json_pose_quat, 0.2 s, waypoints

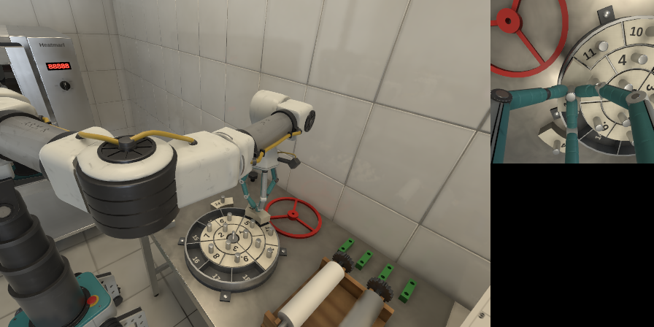R 467 -546 85, 0 0 -100, -96 27 0, 9, tips 0 -13 199, 9 5 199, -8 4 200. Base. Camera 6 -819 543, 70 50 -51, 61 -79 7
{"arm": {"position": [0.467, -0.546, 0.085], "rotation": [0.000, 0.603, -0.798, -0.001], "gripper": 0.009, "thumb": [0.000, -0.013, 0.199], "index": [0.009, 0.005, 0.199], "middle": [-0.008, 0.004, 0.200]}, "base": [0.000, 0.000, 0.000]}

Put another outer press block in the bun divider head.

{"arm": {"position": [0.466, -0.547, 0.077], "rotation": [-0.012, 0.610, -0.792, -0.005], "gripper": 0.000, "thumb": [0.000, -0.002, 0.195], "index": [-0.003, -0.004, 0.193], "middle": [0.004, -0.005, 0.194]}}
